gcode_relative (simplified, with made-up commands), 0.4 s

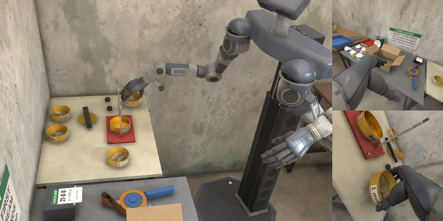R 509 -488 54, 16 -36 -92, 97 23 8, 96, tips 15 -9 124, 21 106 124, 3 103 126, -13 99 122, -28 98 106. L 278 392 380, 49 -50 -71, -78 -62 -11, 96, tips 15 12 123, 21 -106 124, 4 -106 125, -13 -107 122, -28 -104 102. Base. Camera 949 1037 1132, -32 -74 -59, -93 35 7

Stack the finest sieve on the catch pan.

T1 G91 G1 X4.8 Y8.6 Z75.1 A0.5 B-0.3 C1.8 S84.4
T1 M100 (thumb) -1.7 -0.7 0.1
T1 M100 (index) 0.2 1.0 0.1
